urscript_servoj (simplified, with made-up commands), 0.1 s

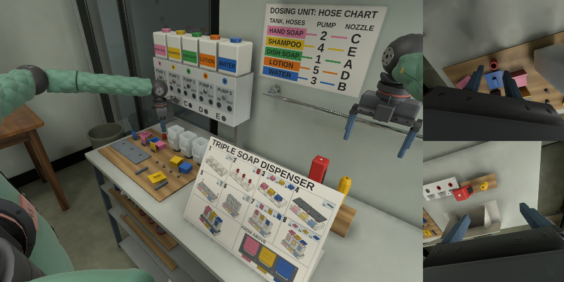R joints 99 57 -87 94 -84 100 -142, 813 -403 351, 0 0 -100, 0 -100 0, 110. L joints 83 63 -94 93 86 -79 1, 799 483 78, 0 0 -100, -50 -86 0, 43. Torso joints 612. Base. Camera 163 -458 669, 62 58 -52, 68 -73 0
right: servoj([1.7315, 0.9939, -1.5219, 1.6450, -1.4741, 1.7419, -2.4796])
right: rq_move(0)
left: servoj([1.4474, 1.0909, -1.6416, 1.6277, 1.4951, -1.3875, 0.0195])
left: rq_move(155)
set_torso([0.612])
set_base([0.000, 0.000, 0.0000])

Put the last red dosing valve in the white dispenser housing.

left: servoj([1.4474, 1.0893, -1.6410, 1.6281, 1.4947, -1.3880, 0.0216])
set_base([0.000, 0.000, -0.0003])
